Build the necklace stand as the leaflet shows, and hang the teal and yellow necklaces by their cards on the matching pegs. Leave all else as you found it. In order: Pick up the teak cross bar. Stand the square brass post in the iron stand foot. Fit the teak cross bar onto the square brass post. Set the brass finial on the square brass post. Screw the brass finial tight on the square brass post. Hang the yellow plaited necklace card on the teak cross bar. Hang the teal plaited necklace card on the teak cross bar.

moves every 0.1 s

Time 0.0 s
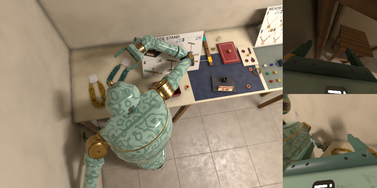C571 R468749381424507435435498576110e575776404 L403866302469549581592495538110e424798198

hold
B496499499
B486496497
B474491493
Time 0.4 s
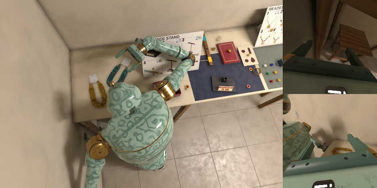C571 R472749379424507435435498576110e577776403 L406866301470549582593494537110e426798197

B462487490
R503499499 B452485488
B446483486
B442482485
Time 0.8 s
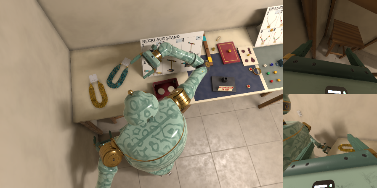C571 R495749368422507438438498579110e599776389 L426866293473549583594495534110e440798189

B442482485
B446483486
B454485488
B463488491
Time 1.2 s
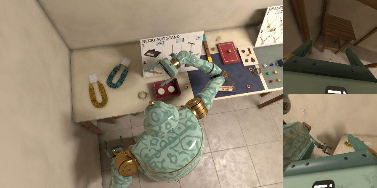C571 R517749357419507441441497581110e624776373 L444866285476549584595495530110e457798179

B475492494
B489496497
B497496498
B497493497
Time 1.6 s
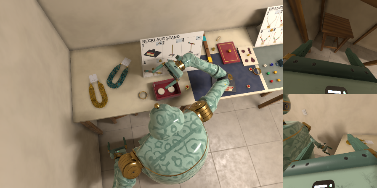C571 R523749355419507442442498582110e632776368 L451866283477549584596494529110e462798176

B495487495
L502498499 B493481494
B491476492
B489471490
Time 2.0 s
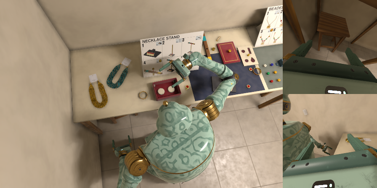C571 R535749357417507444444498583110e642776368 L461866287479549584596495527110e469798180

B486466488
B484462487
B483458486
B482455484
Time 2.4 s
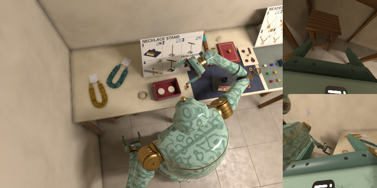C571 R558749362415507448447498585110e663776369 L481866295483549585597495523110e483798187

B481453483
B480452483
B480451483
B480450483
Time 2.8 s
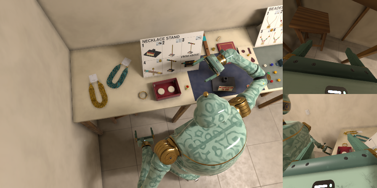C571 R586749366413507452452498588110e691776368 L505866304487549586598495518110e502798196

B480451483
B481453484
B482455485
B483457485
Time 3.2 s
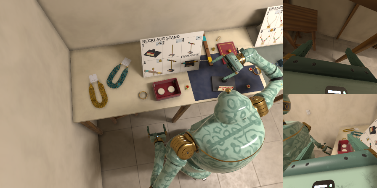C571 R612749370410507456456498590110e718776366 L529866311491549587599495513110e520798203

B484461486
B486465488
B487469489
B489474491
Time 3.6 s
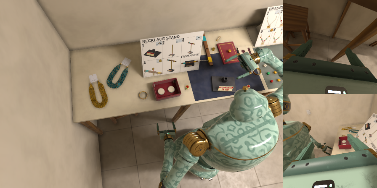C571 R632749371409507460459498591110e738776363 L546866315494549587599495510110e535798208

B492479493
B494485495
B496491497
hold
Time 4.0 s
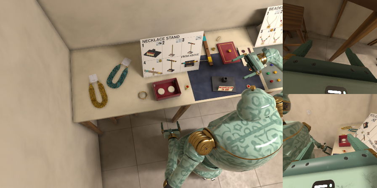C571 R639749371408507461461498592110e747776362 L553866317495549587600495508110e541798210

hold
hold
hold
hold
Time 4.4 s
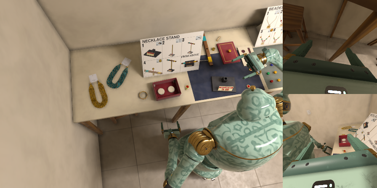C571 R639749371408507461461498592110e748776362 L553866317495549587600495508110e542798210

R500499500
R498497502499501502500
R497494504499502504500
R495490508498504506500e498501502
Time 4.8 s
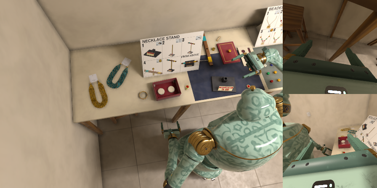C571 R638747373407503463463497593110e747777362 L553866317495549587600495508110e541798210

R493485512497505508500e498500503
R492481516495507511500e496504503
R492479520494509513500e495506503
R492478525493511514500e494507504
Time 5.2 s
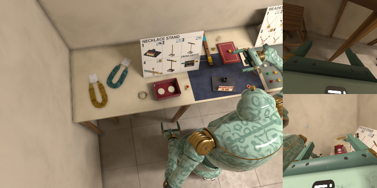C571 R635739381405485474474499596110e745778364 L553866317495549587600495508110e541798210

R492476530491513515500e492509505
R492476536489514515500e491508507
R494478542487516515500e489508508
R495483548485518514500e489509507
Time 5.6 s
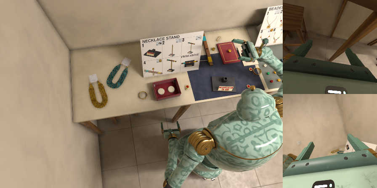C571 R632730397407462499494512599110e741781367 L553866317495549587600495508110e541798210

R497489552483520512500e488509508
R498497554481521510500
R498507556479522507500
R498516556478522504500e484505510
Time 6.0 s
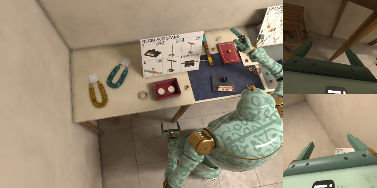C571 R630731421418457538521540589110e736785371 L553866317495549587600495508110e541798210

R498526553477522500500e483507510
R497537548476521496500e482507510
R496545542476520492500e482505510
R495550533477518489500e481503511
